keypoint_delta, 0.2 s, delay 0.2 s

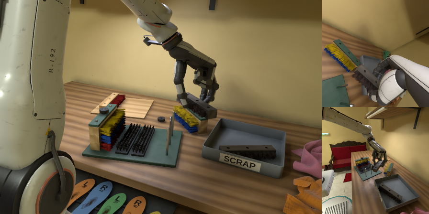R 122 293 782, 9 96 -25, 92 1 39, 42, tips 21 34 177, 34 98 178, 9 98 178, -14 60 80, -31 59 73. Base. Camera 461, 1 38 93, 100 -4 0

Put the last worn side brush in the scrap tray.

R558519502553501507499500533t501519496i499490498m500491497r500500500l501500500
